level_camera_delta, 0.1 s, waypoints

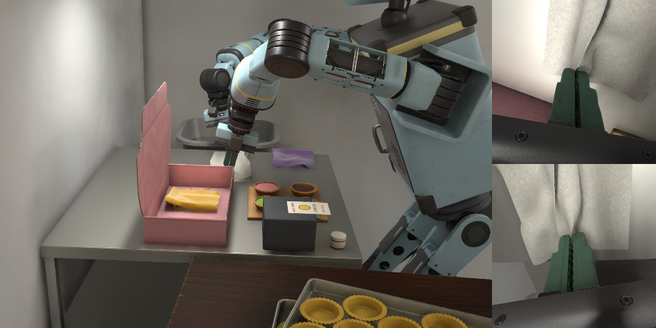R -34 549 1643, 23 97 -2, -97 23 -1, 2. L -35 549 1426, -23 97 3, 97 23 0, 2. Base. Camera 580, 1 35 94, 100 -3 0

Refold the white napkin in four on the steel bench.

R497507501500500496499 L498509499500500502498
